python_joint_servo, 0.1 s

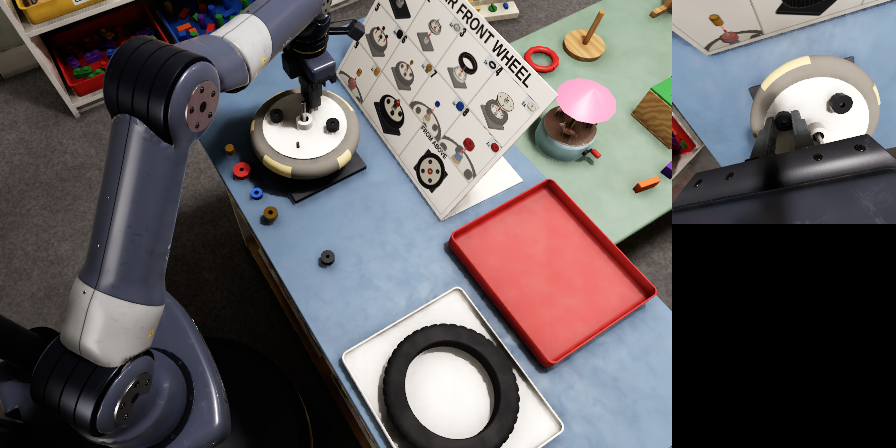R joints -34 53 49 0 78 -146, 553 336 105, 0 0 -100, 1 -100 0, 24. Torso joints 412. Base. Camera 249 -266 843, 24 41 -88, 86 -51 0
arm.servo_j([-0.596, 0.928, 0.856, 0.005, 1.356, -2.554])
arm.gripper.move(0.024)
torso.move(0.412)
base.move(0.000, 0.000, 0.000)

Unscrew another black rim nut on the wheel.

arm.servo_j([-0.595, 0.931, 0.852, 0.004, 1.365, -2.864])
arm.gripper.move(0.039)
